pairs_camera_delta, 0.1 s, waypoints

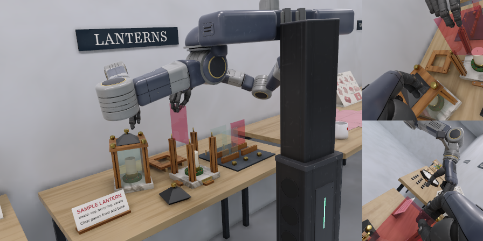R -6 -47 1289, -16 99 -2, -64 -12 -76, 0, tips 20 56 113, 22 66 127, 4 63 125, -10 40 66, -22 39 60. L -182 10 1160, 9 97 23, -3 24 -97, 62, tips 15 -8 125, 24 -85 125, 6 -85 126, -10 -40 66, -21 -39 60. Base. Camera 591, -8 -97 -23

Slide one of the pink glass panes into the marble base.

R: position x=+0 y=+4 z=+1 thumb thumb_x=+1 thumb_y=+12 thumb_z=-9 index index_x=+0 index_y=-9 index_z=-2 middle middle_x=+0 middle_y=-6 middle_z=-2 ring ring_x=+0 ring_y=+0 ring_z=-1 little little_x=+0 little_y=-1 little_z=-1 | L: position x=+1 y=-1 z=-1 rotation rx=+0.2 ry=+0.6 rz=+0.3 grip=-1 thumb thumb_x=+0 thumb_y=+1 thumb_z=+0 index index_x=+0 index_y=+0 index_z=+0 middle middle_x=+1 middle_y=+0 middle_z=+0 ring ring_x=+0 ring_y=+0 ring_z=+0 little little_x=+0 little_y=+0 little_z=-1 | base forward=+0 left=+0 turn_left=+0.0
